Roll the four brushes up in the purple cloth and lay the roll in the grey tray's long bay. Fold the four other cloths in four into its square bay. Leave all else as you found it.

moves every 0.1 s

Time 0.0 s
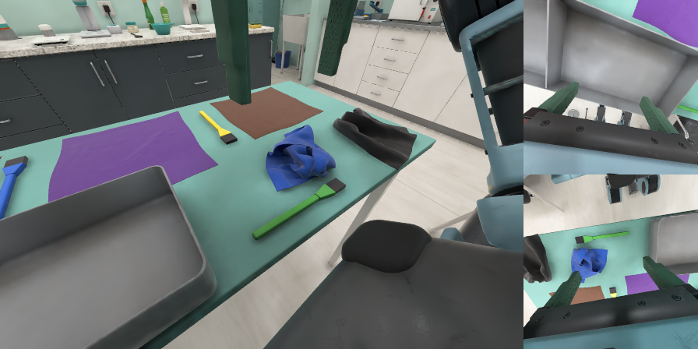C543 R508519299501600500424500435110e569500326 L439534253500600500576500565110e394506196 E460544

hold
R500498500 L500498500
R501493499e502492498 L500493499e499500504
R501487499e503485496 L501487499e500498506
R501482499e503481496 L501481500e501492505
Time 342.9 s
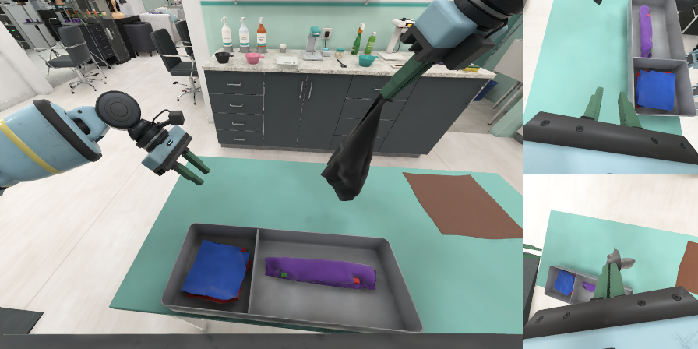C546 R555540337477591534591508541002e614491256 L462592333562578493478508403028e380556277 E500546

R454500511503486503500e486508528 L509498510498503493500
R454500510502486503500e485510528 L510499510498503493500
R456500508502487503500e486512527 L510499509498502493500
R461499505502489503500e487509522 L509498508499502493500
R470499503502491503500 L507499506499502495500
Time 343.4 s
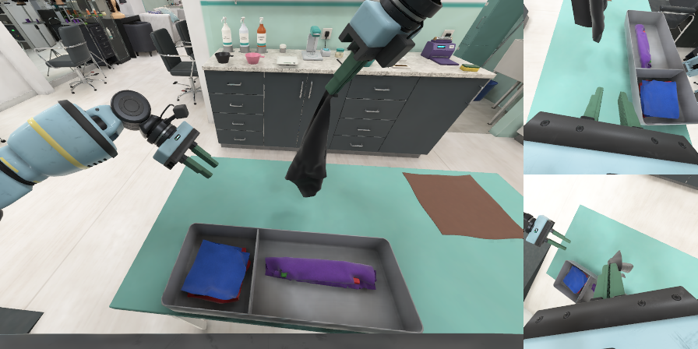C546 R531540342464588530578510562002e606496271 L467591338571569487474508404028e386559281 E500546

R478499502501494502500e492507512 L506499504499501496500
R488500501500497501500e497508509
hold
L501498500
hold
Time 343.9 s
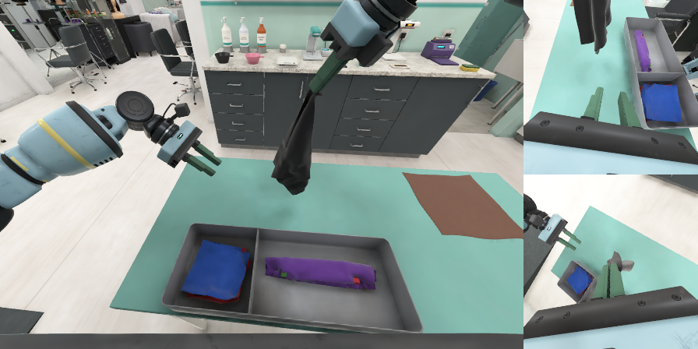C546 R525540342461587529574511567002e604498274 L469591339573567486474508404028e387560282 E500546

R500501500
hold
hold
R500501500500499500500
hold
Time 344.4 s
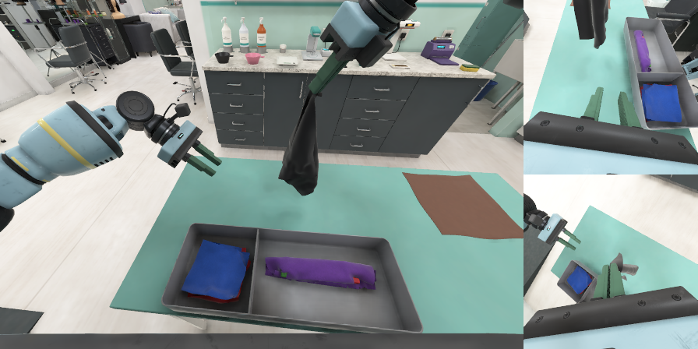C546 R525540342461588528573511567002e604498275 L469591339573567486474508404028e387560283 E500546

hold
hold
hold
hold
hold
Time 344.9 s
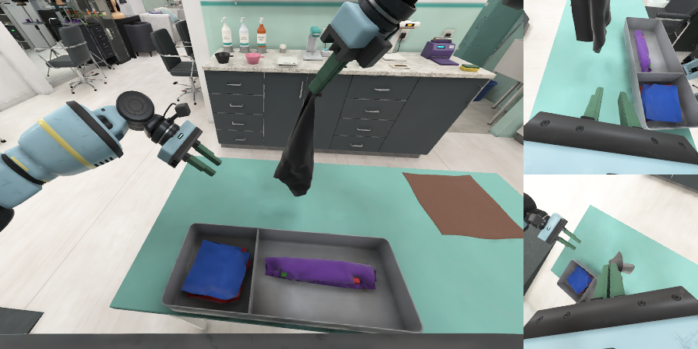C546 R525540342461587528573511567002e604498275 L469591339573567486474508404028e387560283 E500546

hold
hold
hold
hold
hold
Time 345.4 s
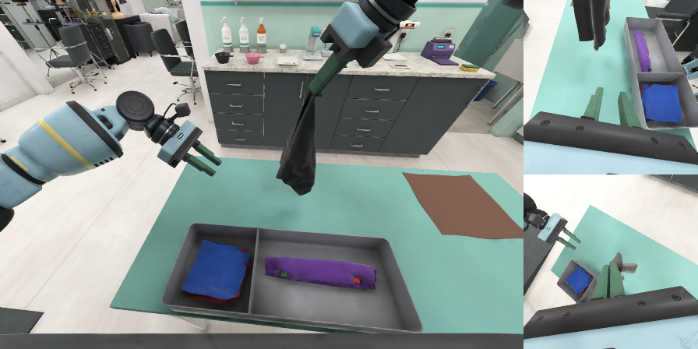C546 R525540342461587528573511567002e604498275 L469591339573567486474508404028e387560283 E500546

hold
hold
hold
hold
hold
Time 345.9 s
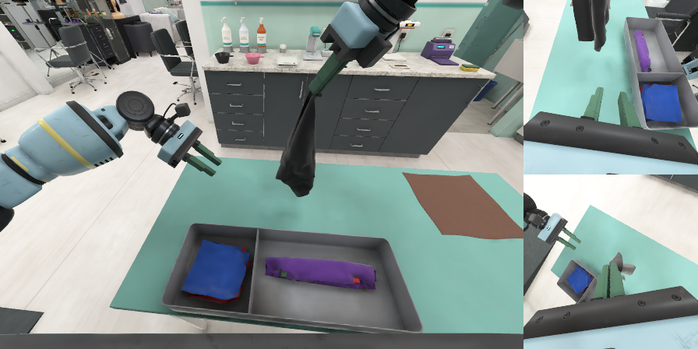C546 R525540342461587528573511567002e604498275 L469591339573567486474508404028e387560283 E500546

hold
hold
hold
hold
hold
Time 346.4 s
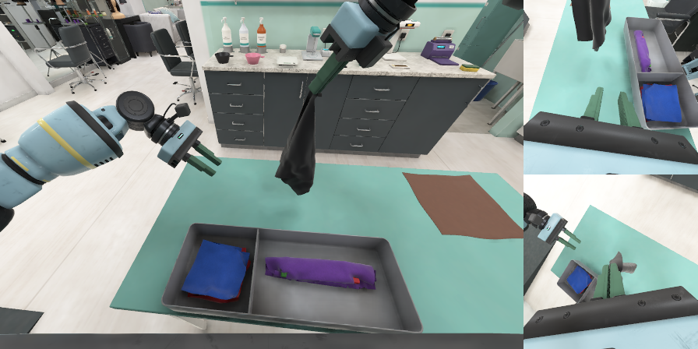C546 R525540342461587528573511567002e604498275 L469591339573567486474508404028e387560283 E500546

hold
hold
hold
hold
hold
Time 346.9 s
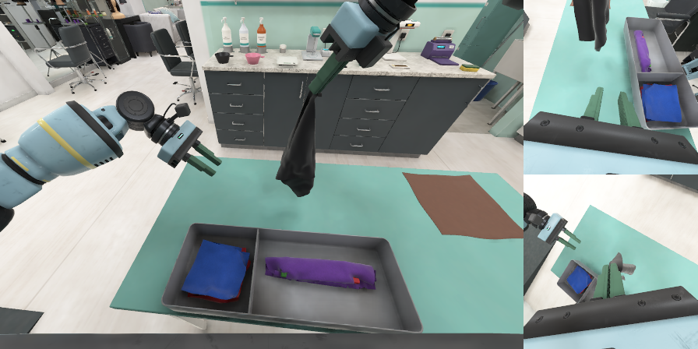C546 R525540342461587528573511567002e604498275 L469591339573567486474508404028e387560283 E500546

hold
hold
hold
hold
hold
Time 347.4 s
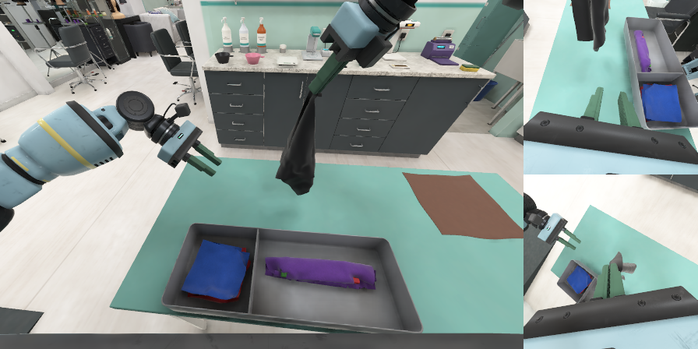C546 R525540342461587528573511567002e604498275 L469591339573567486474508404028e387560283 E500546

hold
hold
hold
hold
hold
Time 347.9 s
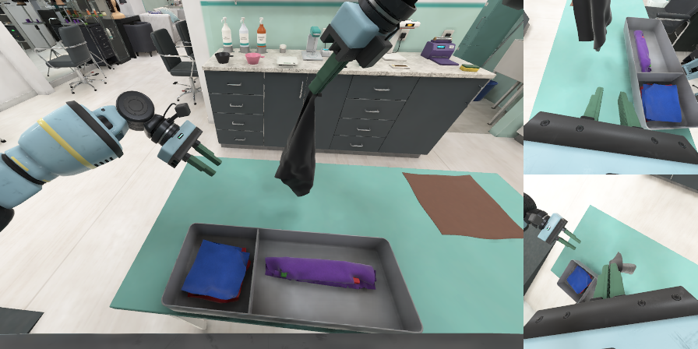C546 R525540342461587528573511567002e604498275 L469591339573567486474508404028e387560283 E500546

hold
hold
hold
hold
hold
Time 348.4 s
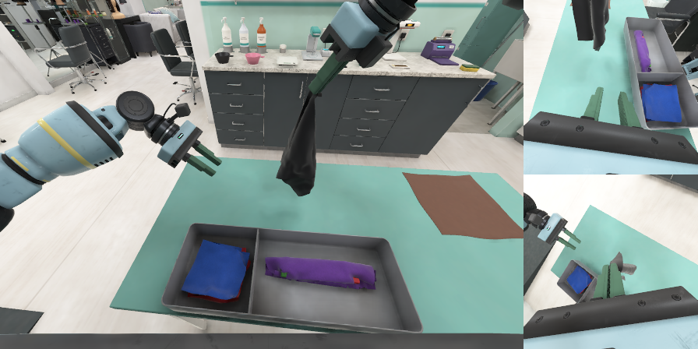C546 R525540342461587528573511567002e604498275 L469591339573567486474508404028e387560283 E500546

hold
hold
hold
hold
hold
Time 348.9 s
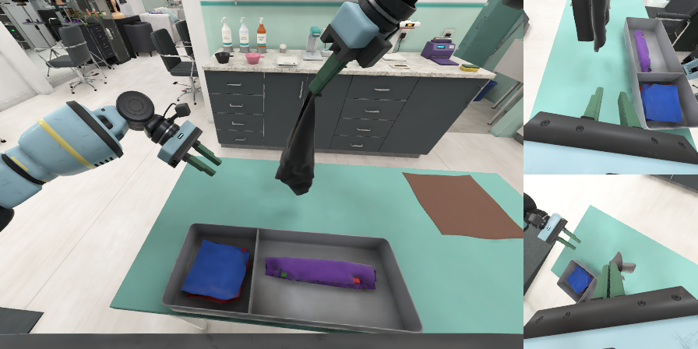C546 R525540342461587528573511567002e604498275 L469591339573567486474508404028e387560283 E500546

hold
hold
hold
hold
hold
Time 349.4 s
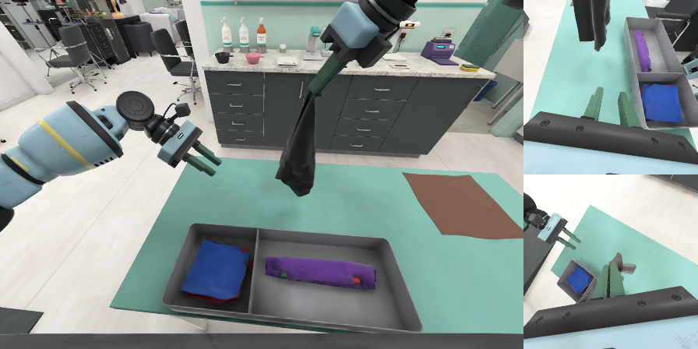C546 R525540342461587528573511567002e604498275 L469591339573567486474508404028e387560283 E500546

hold
hold
hold
hold
hold
hold
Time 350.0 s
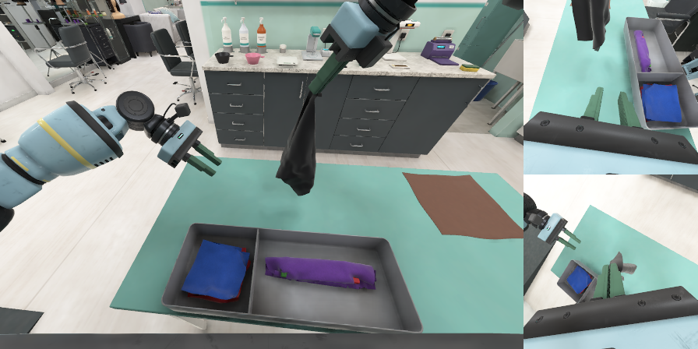C546 R525540342461587528573511567002e604498275 L469591339573567486474508404028e387560283 E500546

hold
hold
hold
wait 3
R504499500
R511497500500501500500
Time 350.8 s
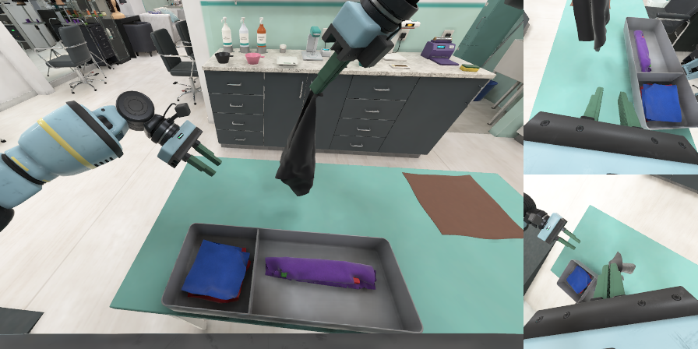C546 R526540342461587528573511567002e604498274 L469591339573567486474508404028e387560282 E500546

R520494500501502500500e510496489
R529491499501502499500e513494484
R536488497501502499500e515494480
R543487496500503499500e518494476
R548486494501504499500e519494473 L500500500
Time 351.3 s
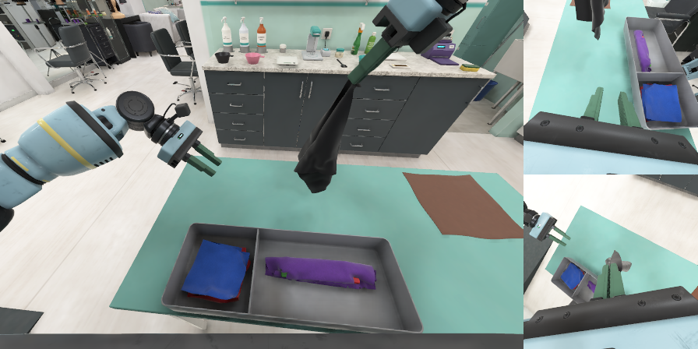C546 R544534341463587531577510563002e612496265 L469591339573567486474508404028e387560282 E500546

R551485491501504498500e520495470
R553487487500504498500e520497469
R553486485501503498500e519497466
R553489482501503498500e518499465
R551492479501503498500e518502465
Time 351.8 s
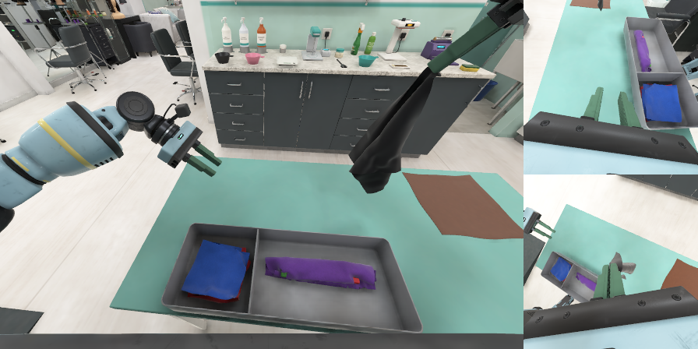C546 R573527334468588536581506558002e623495248 L469591339573567486474508404028e387560282 E500546

R549494477501502498500e517504465
R546497476500501498500e515506467
R541501476500501498500e514509469
R536503476501500498500e513510470
R532505476501499498500e512511472
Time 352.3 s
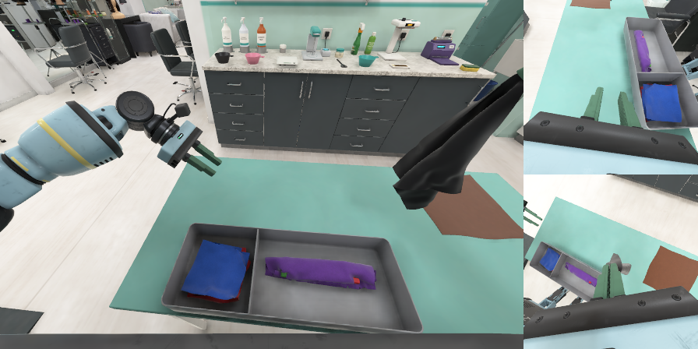C546 R596527321470588538582503557002e632499230 L469591339573567486474508404028e387560282 E500546

R528507477500498498500e510511476
R523509480500497498500e509512480
R518510483500497498500e508512482
R514509485500497498500e507511485
R511509486500497499500e506511487
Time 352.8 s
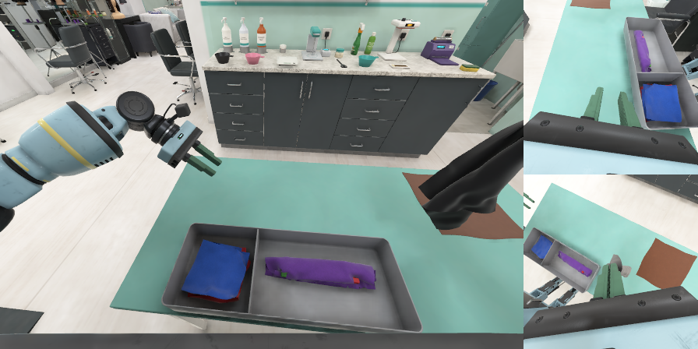C546 R606531311471588537579500561002e637506219 L469591339573567486474508404028e387560283 E500546

R508509489500497499500e504509489
R506507492501497499500e503508492
R504505494500497499500e503506494
R502503496500498500500e502504497
R501502498500499500500e501501498
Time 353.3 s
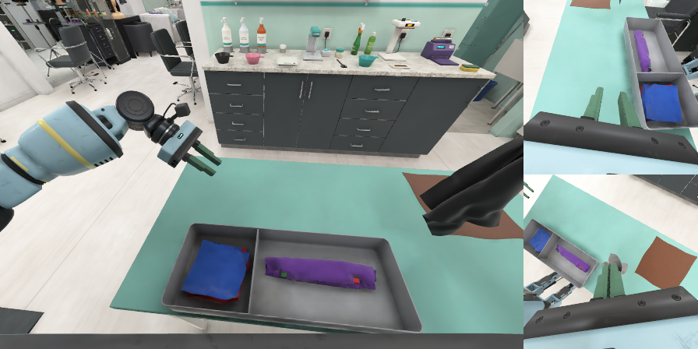C546 R609534308470588537576499565002e639510215 L469591339573567486474508404028e387560282 E500546

hold
hold
hold
hold
hold
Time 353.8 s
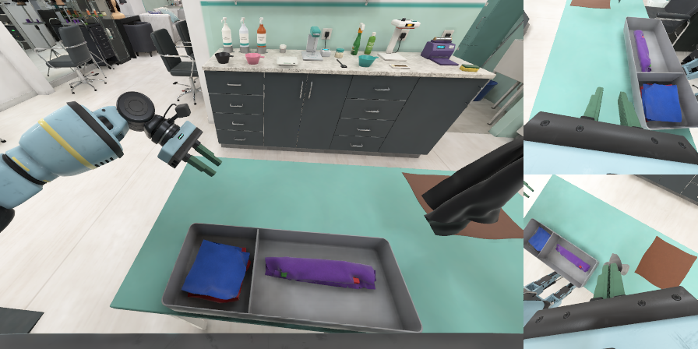C546 R609535308470588536576499565002e639510215 L469591339573567486474508404028e387560283 E500546

hold
hold
hold
hold
hold
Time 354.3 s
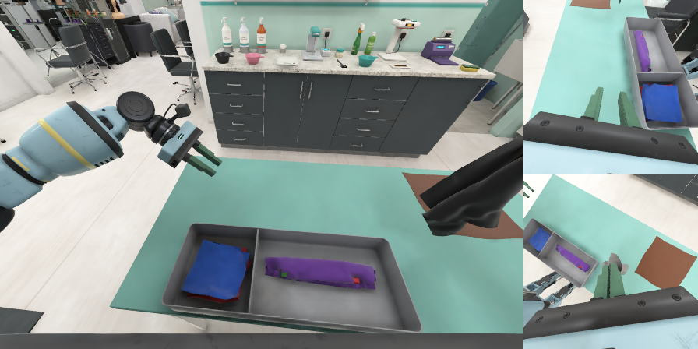C546 R609535308470588536576499565002e639510215 L469591339573567486474508404028e387560283 E500546

hold
hold
hold
hold
hold
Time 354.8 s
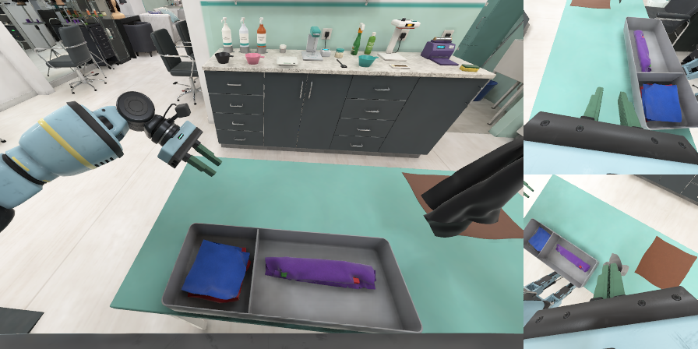C546 R609535308470588536576499565002e639510215 L469591339573567486474508404028e387560283 E500546

hold
hold
hold
hold
hold
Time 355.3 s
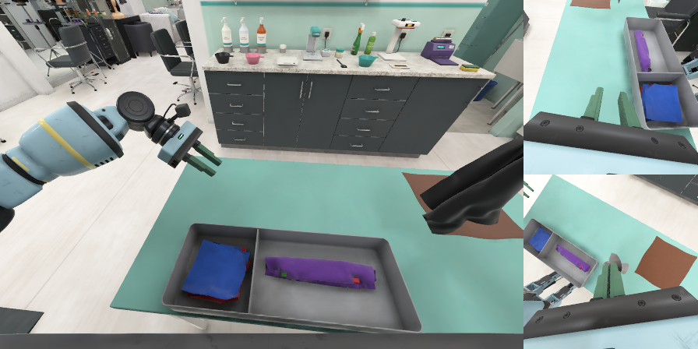C546 R609535308470588536576499565002e639510215 L469591339573567486474508404028e387560283 E500546

hold
hold
hold
hold
hold
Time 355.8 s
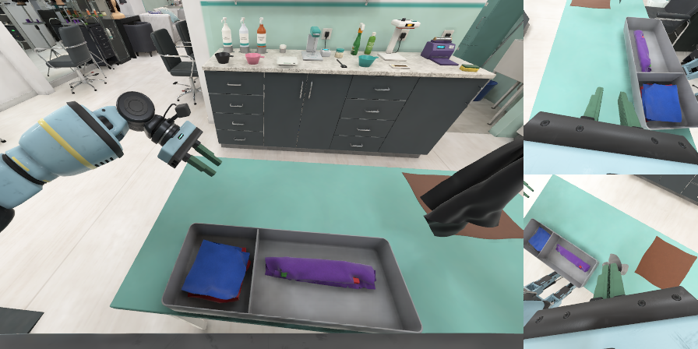C546 R609535308470588536576499565002e639510215 L469591339573567486474508404028e387560283 E500546

hold
hold
hold
hold
hold
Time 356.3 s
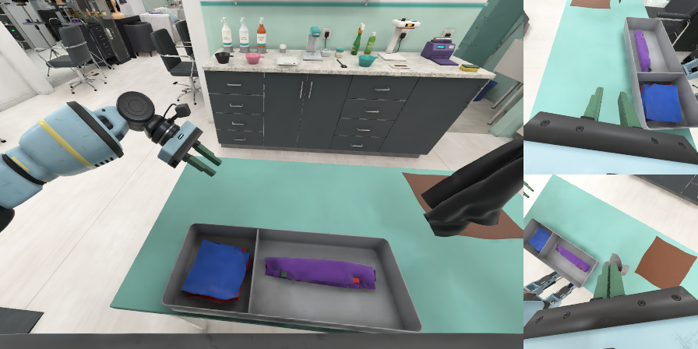C546 R609535308470588536576499565002e639510215 L469591339573567486474508404028e387560283 E500546

hold
hold
hold
hold
hold
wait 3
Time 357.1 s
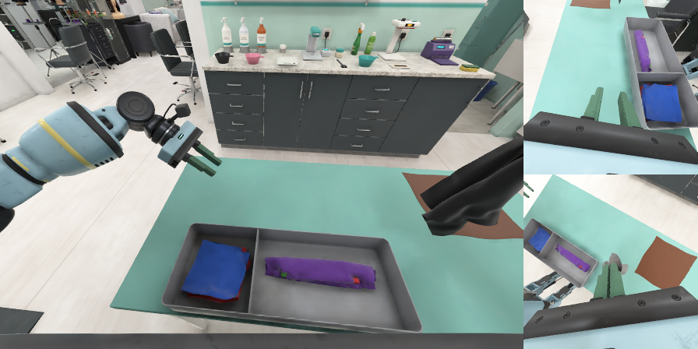C546 R609535308470588536576499565002e639510215 L469591339573567486474508404028e387560283 E500546

hold
hold
hold
hold
R502502497503500500500
R504504495507501499500
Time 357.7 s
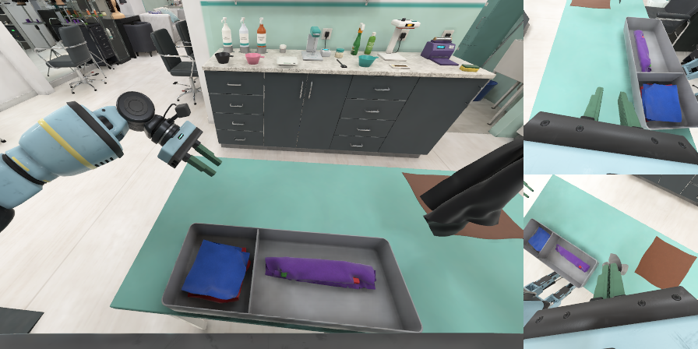C546 R610535307470588538576498565002e640512214 L469591339573567486474508404028e387560282 E500546

R506506494510501498500
R507507493512501497500e504519475
R506508494513501497500e500514470
R506508494514501498500
R506507494514501498500
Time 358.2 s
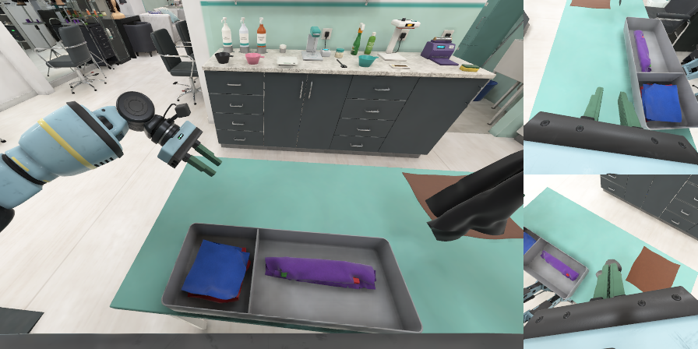C546 R613539304474578557577481561002e642521201 L469591339573567486474508404028e387560283 E500546

R506507495513501498500
R504507496513501497500
R504507497514500497500
R503506498514500498500
R502506500513500498500
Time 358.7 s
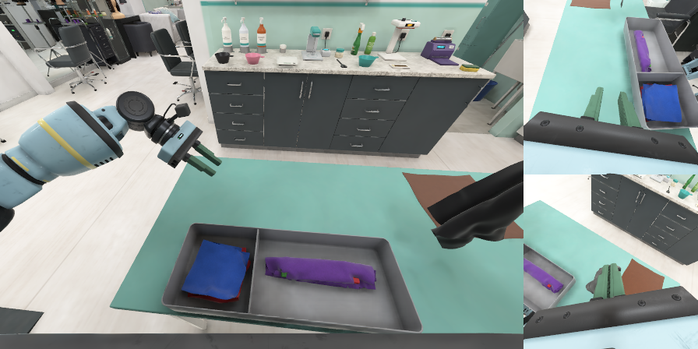C546 R615543302477561576577463553002e638525186 L469591339573567486474508404028e387560283 E500546

R495505505510498498500
R486503511507496498500
R477501518503493498500
R471500523501491498500
R468499525500490498500
